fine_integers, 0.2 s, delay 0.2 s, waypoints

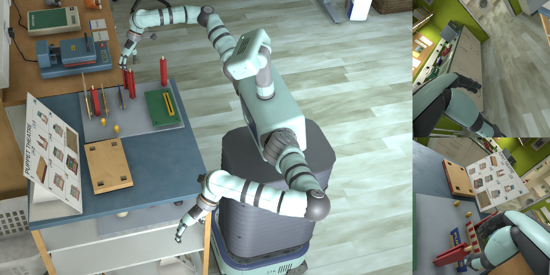R 509 -482 197, -1 0 -100, 80 59 -1, 42, tips 13 12 105, 18 67 106, 3 67 105. L 462 401 202, 0 0 -100, -91 -42 0, 81, tips 13 10 103, 18 -89 104, 3 -90 105. Base. Camera 676 1229 1525, -20 -66 -72, -96 27 3
50942,-48203,19709,-14120,-28016,60,4215,1274,1214,10478,1771,6663,10552,348,6716,10538,46202,40148,20214,-26472,16901,20,8060,1271,1031,10332,1781,-8903,10426,341,-8952,10525,0,0,0

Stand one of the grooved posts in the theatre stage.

50913,-48211,19373,-14176,-27977,66,4020,1281,1549,10478,1769,6416,10551,350,6470,10536,46217,40137,20346,-26473,16901,15,8060,1271,1030,10332,1781,-8903,10426,341,-8952,10525,39,56,-7
